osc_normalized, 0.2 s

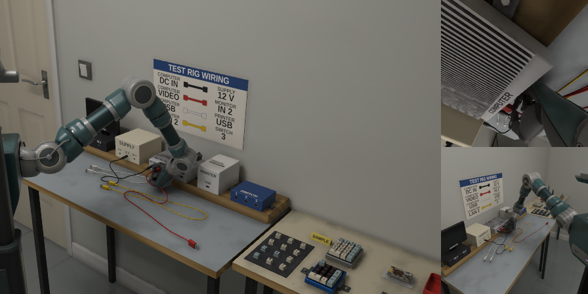R 340 -517 58, 82 57 -6, -8 1 -100, 0, tips 16 37 107, 19 52 109, 6 44 70, -10 40 63, -21 40 57. Base. Camera -1356 -277 903, 88 -27 -39, -27 -96 5

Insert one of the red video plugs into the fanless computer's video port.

[0.009, -0.011, -0.001, -0.003, 0.007, 0.005, 0.99, 0.000, 0.000, 0.000, 0.000, 0.000, 0.000, 0.000, 0.000, 0.000, 0.000, 0.000, 0.000, 0.000, 0.000, 0.000, 0.000, 0.000, 0.000]
